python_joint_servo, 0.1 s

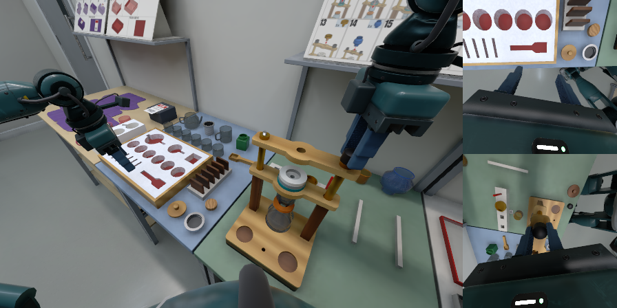R joints 150 40 -123 114 -47 84 154, 354 -168 1095, 0 0 -100, -100 10 0, 27. L joints 115 73 -109 108 -79 81 -10, 443 339 963, 14 -15 -98, -69 -72 1, 68. Torso joints 337. Base. Head 6 39. Camera 114 9 1276, 77 8 -63, 10 -99 0
right.servo_j([2.610, 0.698, -2.152, 1.993, -0.818, 1.473, 2.686])
right.gripper.move(0.027)
left.servo_j([1.999, 1.269, -1.901, 1.876, -1.385, 1.408, -0.176])
left.gripper.move(0.068)
torso.move(0.337)
base.move(0.000, 0.000, 0.000)
head.move(0.104, 0.682)

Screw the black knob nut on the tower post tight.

right.servo_j([2.611, 0.700, -2.153, 1.993, -0.819, 1.474, 2.684])
right.gripper.move(0.037)
